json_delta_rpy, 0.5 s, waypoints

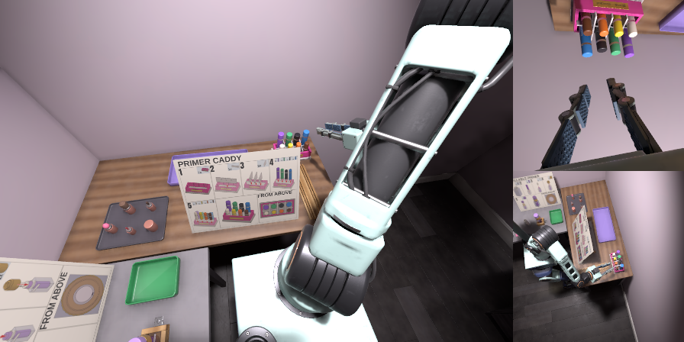R 492 -235 245, 82 27 -50, -36 93 -10, 31. Base. Head -10 54. Camera -9 123 734, 58 -10 -81, -17 -98 0

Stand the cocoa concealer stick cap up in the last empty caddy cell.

{"arm": {"position": {"x": 0.1, "y": 5.0, "z": 10.8}, "rotation": {"roll": -2.2, "pitch": 1.9, "yaw": -2.0}}, "base": {"forward": -0.1, "left": -0.2, "turn_left": 0.0}, "head": {"pan": 0.0, "tilt": -0.1}}
